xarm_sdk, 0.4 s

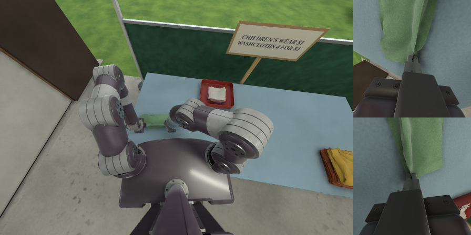R 321 21 23, 33 1 -94, 94 0 33, 2. L 324 234 23, 32 5 -95, -95 2 -32, 3. Base. Camera 1 -1 845, 42 -1 -91, -3 -100 0
right.set_servo_cartesian([321.5, 21.5, 22.6, 160.7, -0.3, 90.2])
right.set_gripper_position(21)
left.set_servo_cartesian([323.8, 234.1, 22.8, -161.5, 3.1, -90.0])
left.set_gripper_position(24)
base.move(0.0, 0.0, 0.0)

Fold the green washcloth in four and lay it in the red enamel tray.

right.set_servo_cartesian([319.1, 21.5, 18.9, 160.8, -0.4, 90.2])
right.set_gripper_position(0)
left.set_servo_cartesian([320.6, 233.9, 18.8, -161.5, 3.1, -90.1])
left.set_gripper_position(0)
base.move(0.0, -0.1, 0.0)
